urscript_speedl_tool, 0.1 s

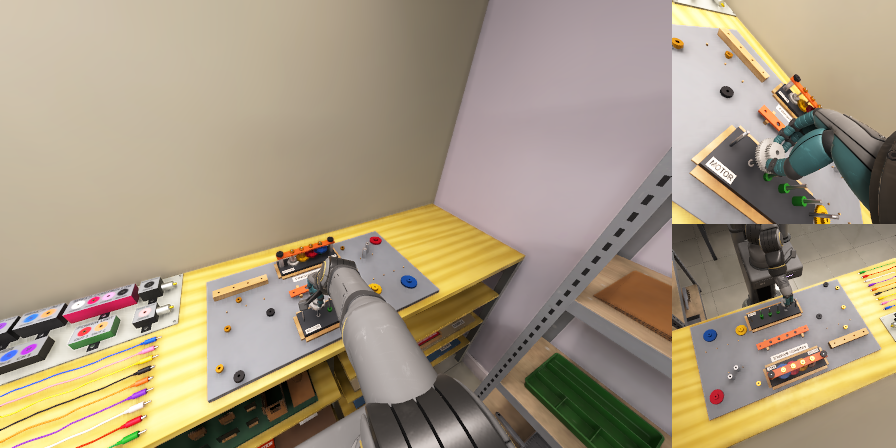R -52 519 407, 0 100 0, -43 0 90, 19, tips 13 22 105, 20 53 105, 5 53 105. Base. Camera 625, 0 55 83, 100 0 0

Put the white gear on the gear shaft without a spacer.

speedl(in_tool([0.003, 0.003, 0.090, 0.00, 0.00, 0.00]), a=5)
rq_move(244)
set_thumb([0.000, 0.000, 0.000])
set_index([0.000, 0.000, 0.000])
set_middle([0.000, 0.000, 0.000])
set_base([0.000, 0.000, 0.00])
